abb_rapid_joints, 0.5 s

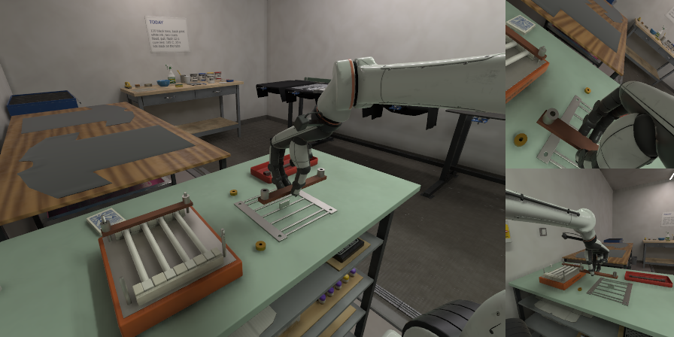R joints 16 -26 122 -4 57 -35, 472 -62 146, -2 0 -100, 100 -2 -2, 19, tips 21 47 177, 34 87 178, 9 87 178, -14 60 80, -31 59 72. Torso joints 351. Base. Camera 57 355 468, 73 -53 -42, -60 -80 -2
MoveAbsJ [16.0,-25.7,122.2,-3.7,57.1,-35.3], vmax, fine, tool0;
g_MoveTo 18.7;
Set_thumb [21.2,46.8,176.5];
Set_index [34.1,86.6,178.0];
Set_middle [8.7,86.9,177.8];
Set_ring [-14.1,60.0,79.7];
Set_little [-31.0,59.2,72.1];
Set_torso [351.1];
Set_base [0.0,0.0,0.0];

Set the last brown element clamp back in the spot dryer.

MoveAbsJ [-8.5,-26.7,120.7,-23.1,58.3,-3.2], vmax, fine, tool0;
g_MoveTo 3.6;
Set_thumb [23.5,64.8,170.8];
Set_index [32.6,77.2,175.2];
Set_middle [8.2,77.9,174.1];
Set_ring [-14.3,60.3,79.4];
Set_little [-30.5,59.2,72.0];
Set_base [0.0,0.1,0.0];
